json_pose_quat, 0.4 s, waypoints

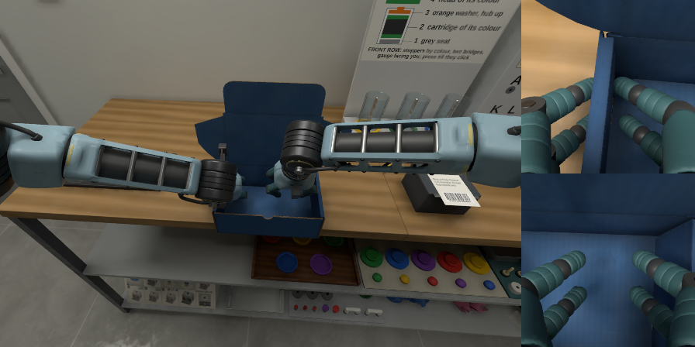R 548 -36 906, 44 2 -90, 5 -100 0, 38, tips 18 -26 131, 19 28 131, -19 28 131, -19 -28 131. L 563 126 872, 63 11 -77, 10 -99 -5, 9, tips 19 11 130, 19 -14 129, -19 -15 129, -19 18 128. Base. Camera 137 6 1349, 71 5 -70, 7 -100 0
{"right": {"position": [0.548, -0.036, 0.906], "rotation": [0.003, -0.974, -0.025, -0.226], "gripper": 0.038, "thumb": [0.018, -0.026, 0.131], "index": [0.019, 0.028, 0.131], "middle": [-0.019, 0.028, 0.131], "ring": [-0.019, -0.028, 0.131]}, "left": {"position": [0.563, 0.126, 0.872], "rotation": [0.043, -0.941, -0.039, -0.334], "gripper": 0.009, "thumb": [0.019, 0.011, 0.130], "index": [0.019, -0.014, 0.129], "middle": [-0.019, -0.015, 0.129], "ring": [-0.019, 0.018, 0.128]}, "base": [0.000, 0.000, 0.000]}

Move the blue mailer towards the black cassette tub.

{"right": {"position": [0.553, -0.095, 0.954], "rotation": [0.006, -0.961, -0.025, -0.275], "gripper": 0.015, "thumb": [0.018, -0.015, 0.128], "index": [0.019, 0.011, 0.127], "middle": [-0.019, 0.011, 0.127], "ring": [-0.019, -0.011, 0.127]}, "left": {"position": [0.544, 0.124, 0.892], "rotation": [0.006, -0.959, -0.028, -0.282], "gripper": 0.028, "thumb": [0.019, 0.022, 0.131], "index": [0.019, -0.022, 0.131], "middle": [-0.019, -0.022, 0.131], "ring": [-0.019, 0.022, 0.131]}}
